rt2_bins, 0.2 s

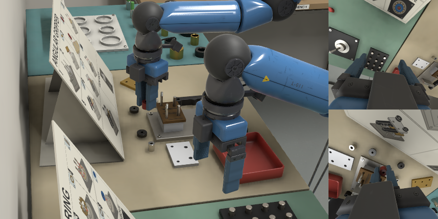R 582 -186 68, 0 0 -100, 60 -80 0, 21. L 535 217 162, 0 0 -100, 24 -97 0, 94. Base. Camera 819 961 770, -20 -83 -52, -98 22 4

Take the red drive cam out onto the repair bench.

0 137 124 112 128 130 53 255 128 128 128 128 128 128 0 128 128 128
